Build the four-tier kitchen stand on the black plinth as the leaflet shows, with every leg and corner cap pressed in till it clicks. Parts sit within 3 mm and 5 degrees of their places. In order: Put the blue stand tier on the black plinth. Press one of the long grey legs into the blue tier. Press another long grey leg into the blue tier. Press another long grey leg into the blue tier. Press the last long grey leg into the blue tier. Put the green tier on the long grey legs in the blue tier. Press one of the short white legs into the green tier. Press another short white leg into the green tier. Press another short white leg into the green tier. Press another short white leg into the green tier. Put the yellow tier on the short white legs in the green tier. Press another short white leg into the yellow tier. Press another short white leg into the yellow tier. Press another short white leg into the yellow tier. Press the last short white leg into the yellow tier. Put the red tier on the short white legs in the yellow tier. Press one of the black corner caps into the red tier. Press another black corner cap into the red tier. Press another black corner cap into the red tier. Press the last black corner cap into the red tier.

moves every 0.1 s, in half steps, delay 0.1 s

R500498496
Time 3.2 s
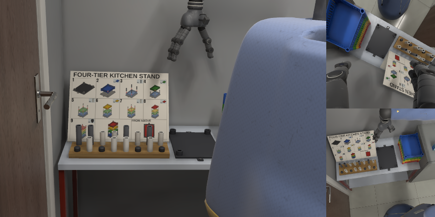C518 R530568629500600500413500451152t500408677i515590678m485590678e633462590

R506498494
R517500489500502500500
R539504478500508500500
R562508469500516500500
R586512459500526500500e590516501
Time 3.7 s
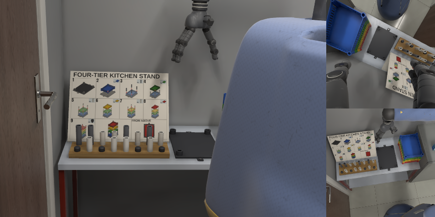C518 R536569626500600500411500455152t500408677i515590678m485590678e638463590

R603516450500536500500e606520498
R603518448500538500500e606526496
R592520453498534498500e594530497
R572524462498526498500e572530498
R554524471498518498500e556526499
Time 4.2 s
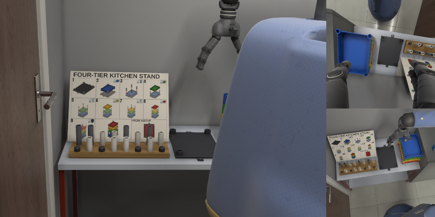C518 R560574615499600501402499481152t500408677i515590678m485590678e665468589

R535522480498512498500
R519518489
R506512494
hold
R500498496
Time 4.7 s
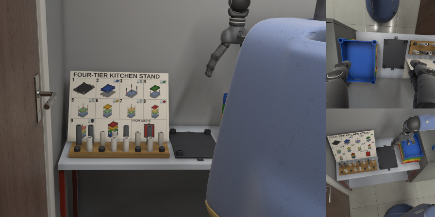C518 R569580611500600500400500491152t500408677i515590678m485590678e674473589

hold
hold
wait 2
R498494496
hold
hold
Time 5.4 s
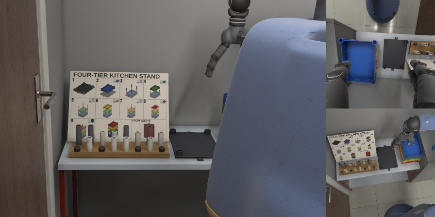C518 R569579611500600500400500491152t500408677i515590678m485590678e674473589

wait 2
Rt500495497i500506497m500506497
Rt500485491i500515492m500515492
Rt500477484i500523486m500523486
Rt500479483i500523485m500523485
Rt500486488i500515489m500515489
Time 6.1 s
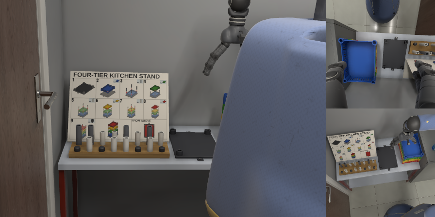C518 R569579611500600500400500491152t500395668i515603671m485603671e674473589

Rt500494494
hold
hold
R506504498t500505505i500495503m500495503
R518512501t500512511i500487508m500487508
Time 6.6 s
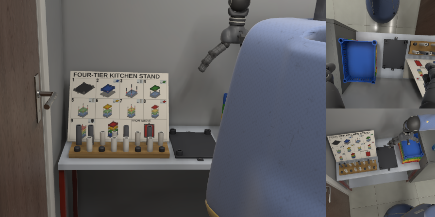C518 R569579611500600500400500491152t500381657i515618661m485618660e674473589

R536524508t500512510
R553534515t500513510i500490507m500490507e546532501
R567548518502500500500t500513509i500488508m500488508e558540501
R573556518t500501500i500498501m500498501e564550501
R569556518t500507504i500492504m500492504e560552501
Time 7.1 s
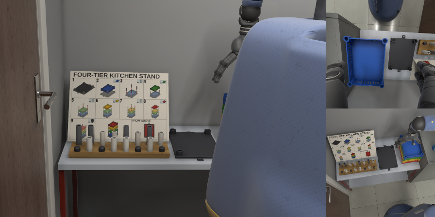C518 R582589615500600500400500491152t500400672i515601672m485601672e684479589

R559550517t500503502i500497502m500497502e550546499
R543544510t500502502e536538502
R528536504t500502502i500498502m500498502e524530503
R516526501t500501500i500499500m500499500
R508516500t500515506i500489504m500489504
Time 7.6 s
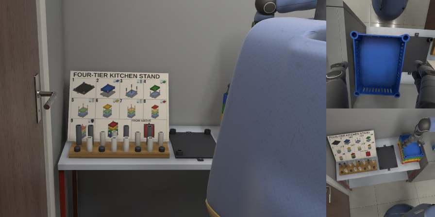C518 R595602618500600500400500491152t500402674i515597674m485597674e695490589

R502506498t500501500i500498501m500498501
Rt500507503i500496502m500496502
Rt500494498i500503500m500503500
Ri500502500m500502500
hold
Rt500498499
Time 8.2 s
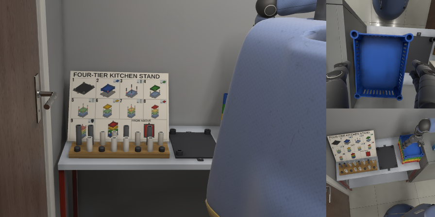C518 R595604619500600500400500491152t500406676i515594676m485594676e696491589

Rt500499499
hold
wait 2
R498508506
R497518516
R495532524
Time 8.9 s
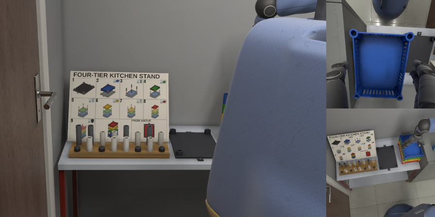C518 R595606620500600500400500491152t500404674i515595676m485595676e696492590

R495540526
R497538518e491518515
R500528508t500506502i500495502m500495502e494512508
R500516502t500503502i500487502m500487502
R498508500i500498501m500498501
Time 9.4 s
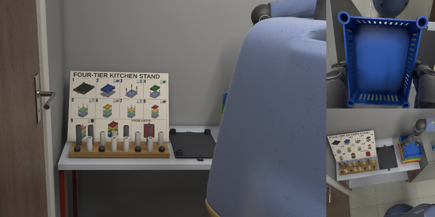C518 R595615625500600500400500491152t500405674i515594676m485594676e693495593

R500504498t500515507i500492504m500492504
Rt500532510i500485506m500485506
Rt500541511i500473508m500473508
Rm500472508
Ri500472508
R498496496
R498488496i500473508
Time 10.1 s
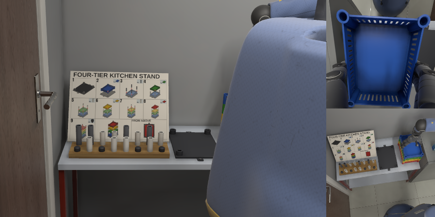C518 R595615625501600500400501491152t500406675i515592677m485592677e692495594

R498474498
R496462496
R476462493
R449468489e458476510
R419478484e429470520
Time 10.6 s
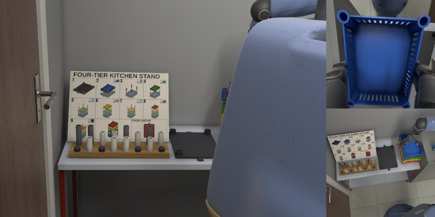C518 R591609625500600500400500491152t500406675i515592677m485592677e692493593

R399484479e411474527
R391492478e403480529
R391496478e401486527
R391500478e401492525
R391506478e401498523
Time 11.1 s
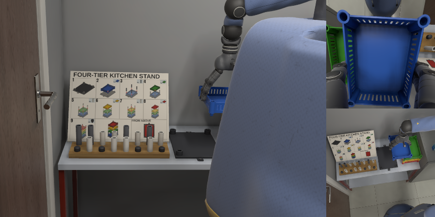C518 R564607620501600500400501491152t500406675i515592677m485592677e667485600

R395520480e401508523
R405538481e407520525
R429564486e427538528
R457588490
R482594493e480586541
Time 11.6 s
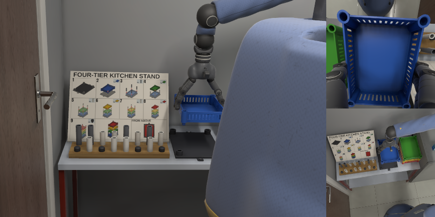C518 R540619616501600500400501491152t500406675i515592677m485593676e640487606

R494584496e496588538
R500568498e499564526
R500552498e497544516
R500532496e501528510
R502518496e502518506
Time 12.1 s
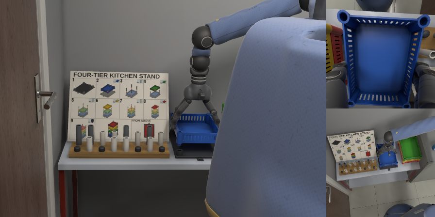C518 R538638616500600500400500491152t500406675i515592677m485593676e636504614

R502504498e500508502
hold
Rt500536509i500472508m500471508
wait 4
R500498498
R502502500
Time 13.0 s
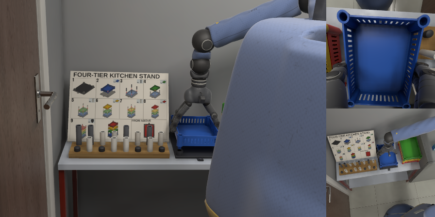C518 R538640616500600500400500491152t500406675i515592677m485592677e635506614

R502506500
R502506498
R500506496
R500506496
R498506498
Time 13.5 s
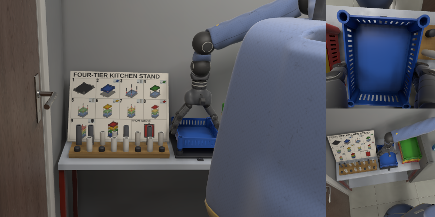C518 R539643616500600500400500491152t500406675i515592677m485592677e636507614

R500506498
R500506498
R500504498
R500504498
R500506498
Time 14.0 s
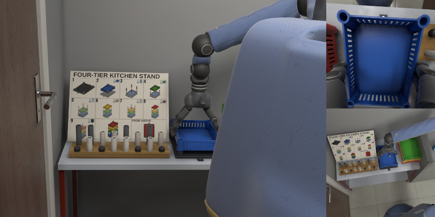C518 R539645616500600500400500491152t500406675i515592677m485592677e635509615

R500506498
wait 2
R500502498t500518506i500486505m500486505
R500498498t500499500i500500501m500500501
R500496498t500499500i500501500m500501500
Rt500498499i500502499m500502499
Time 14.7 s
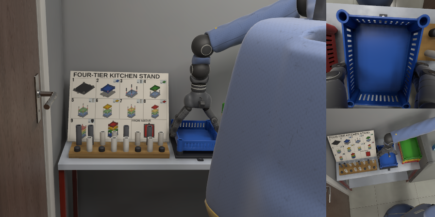C518 R538645616500600500400500491152t500404674i515593676m485593676e635509615

Rt500498499i500502499m500502499
Rt500496497i500505497m500505497
Rt500497498m500504498
Rt500499500i500502499m500501499
Rt500501501i500499500
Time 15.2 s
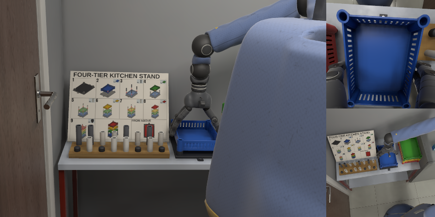C518 R539645616500600500400500491152t500400672i515599674m485599674e635509615

R500488498
R500476498e502488496
R500462496e508480494
R496452496500498500500t500505503i500497502m500496502e506476492
R486452493500490500500t500513504i500489504m500488504e496476492
